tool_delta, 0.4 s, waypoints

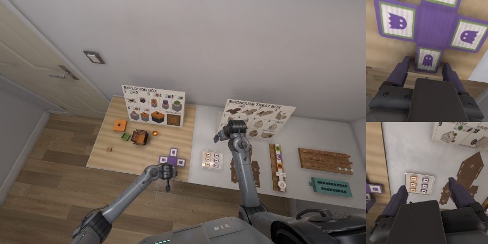R 247 787 198, 0 100 0, 98 0 20, 94. L -87 955 7, 1 100 -1, 99 -1 -14, 75. Base. Camera 989, 0 93 36, 100 0 0

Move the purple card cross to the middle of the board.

R500500500 L500500505500500500500 B500500500
